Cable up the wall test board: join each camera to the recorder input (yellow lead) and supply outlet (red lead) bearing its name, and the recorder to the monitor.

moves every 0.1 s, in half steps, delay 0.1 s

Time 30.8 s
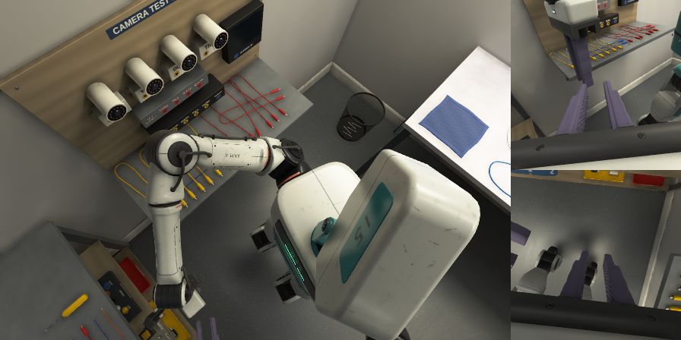C570 R462729238500600500435500576026e466626305 L474716217480534592598500521028e563693140

B512500500
B504500499
B500500494
B500500487
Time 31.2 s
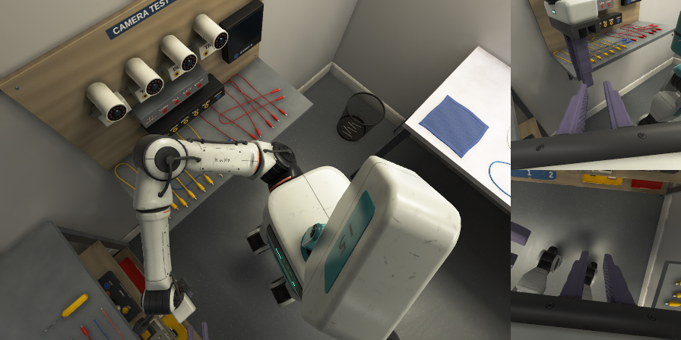C570 R458729236500600500435500576026e460626302 L470716215480534592598500521028e557693137

B500500479
B500500472
R499500502 B500500465
B501500458
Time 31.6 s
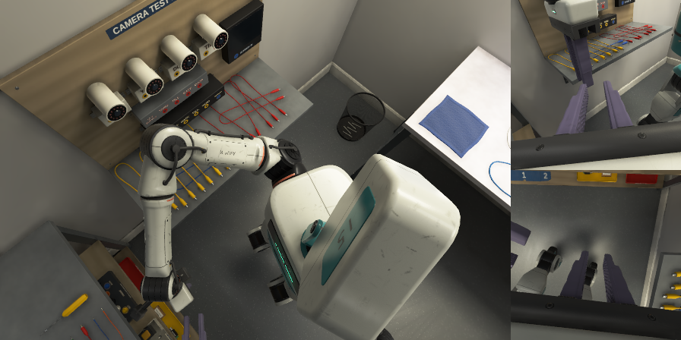C570 R456729243500600500441500580026e463626308 L467716222487534593599500514028e550693137

L499500502 B501500452
B500500446
R501500502 B500500440
B500500435
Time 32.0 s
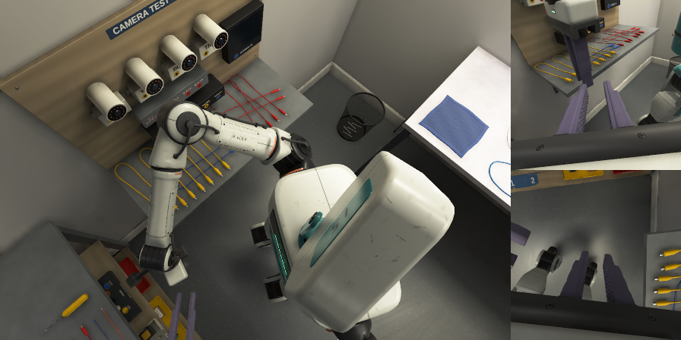C570 R454729260500600500453500589026e469626322 L461716237501534594600500499028e531693140

B500500431
B500500427
B500500423
B500500420
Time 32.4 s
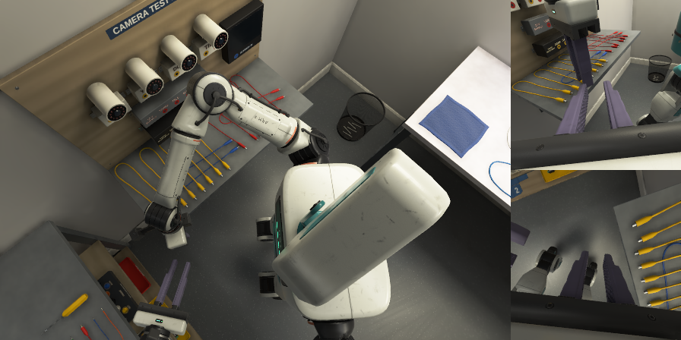C570 R454729280500600500471500596026e482626340 L457716256519534592598500480028e505693149

B500500419
B500500418
L500500500 B500500417
B500500416
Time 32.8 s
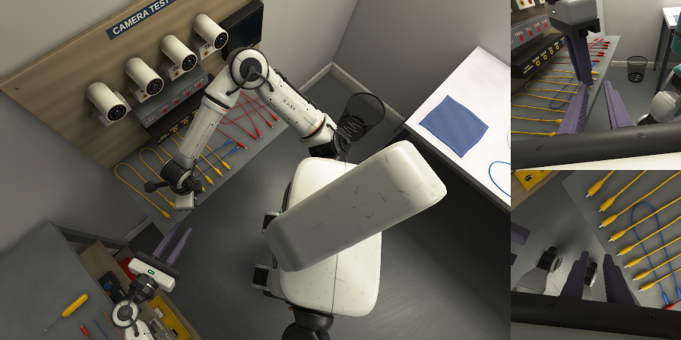C570 R461729309500600500498500600026e502626357 L457716285543534583589500454028e477693167

B500500417
B500500419
L500500500 B500500422
B500500425
